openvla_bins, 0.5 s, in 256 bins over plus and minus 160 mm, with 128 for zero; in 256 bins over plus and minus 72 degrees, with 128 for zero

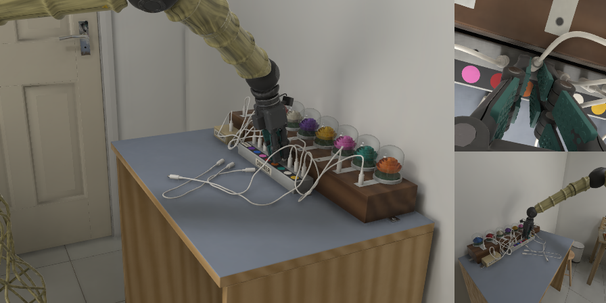R 141 4 1483, 23 86 45, 42 33 -84, 11. Base. Camera 591, 1 -94 -35

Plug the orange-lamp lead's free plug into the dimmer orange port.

125 127 126 123 124 138 0 128 128 128
